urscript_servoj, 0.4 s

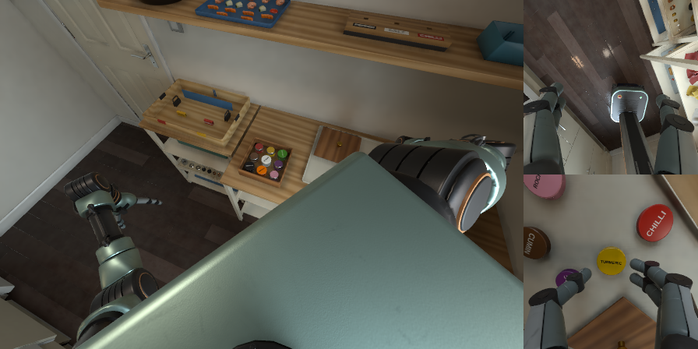R joints -39 65 50 102 -46 -133, 119 -732 915, 0 1 -100, 20 98 1, 54, tips 0 -36 145, 12 35 146, -12 35 146. L joints 24 0 77 0 -101 90, 544 237 1007, 0 0 -100, 0 -100 0, 126, tips 0 75 145, 12 -74 147, -12 -74 147. Torso joints 941. Base. Camera 106 -40 1684, 39 -28 -88, -58 -82 0
servoj([-0.6809, 1.1299, 0.8685, 1.7889, -0.8109, -2.3147]) # right
rq_move(146) # right
set_thumb([0.000, -0.036, 0.145]) # right
set_index([0.012, 0.035, 0.146]) # right
set_middle([-0.012, 0.035, 0.146]) # right
servoj([0.4180, 0.0010, 1.3481, 0.0002, -1.7665, 1.5704]) # left
rq_move(0) # left
set_thumb([0.000, 0.075, 0.145]) # left
set_index([0.012, -0.074, 0.147]) # left
set_middle([-0.012, -0.074, 0.147]) # left
set_torso([0.941])
set_base([0.000, 0.000, 0.0000])

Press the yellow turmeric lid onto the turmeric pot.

servoj([-0.5225, 1.0269, 0.7427, 1.6630, -0.8421, -2.3780]) # right
rq_move(131) # right
set_thumb([0.000, -0.040, 0.145]) # right
set_index([0.012, 0.039, 0.146]) # right
set_middle([-0.012, 0.039, 0.146]) # right
servoj([0.4182, 0.0010, 1.3473, 0.0002, -1.7660, 1.5704]) # left
set_base([0.000, 0.000, 0.0004])
